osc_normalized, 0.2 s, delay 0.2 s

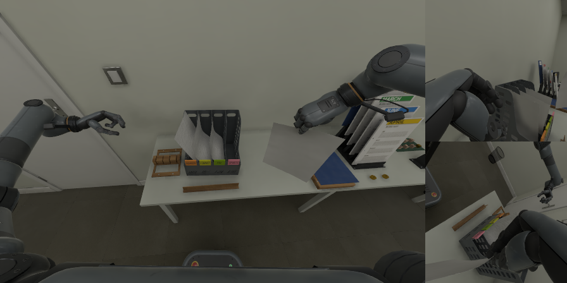R 485 -298 413, 37 -5 -93, -23 96 -14, 0, tips 13 43 124, 24 48 124, 6 45 63, -14 43 56. L 570 406 331, -16 -80 -57, -81 44 -39, 22, tips 16 -27 123, 25 -66 124, 6 -66 125, -13 -40 66. Base. Head 1 48. Camera 129 1 743, 67 1 -74, 1 -100 0

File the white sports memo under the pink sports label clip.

[0.052, 0.042, 0.218, 0.091, -0.010, -0.339, 1.00, 0.000, 0.000, 0.000, 0.000, 0.000, 0.000, 0.000, 0.000, 0.000, 0.000, 0.000, 0.000, 0.000, 0.000, 0.000, 0.000, 0.000, 0.000, 0.54, 0.000, 0.000, 0.000, 0.000, 0.000, 0.000, 0.000, 0.000, 0.000, 0.000, 0.000, 0.000, 0.000, 0.000, 0.000, 0.000, 0.000]
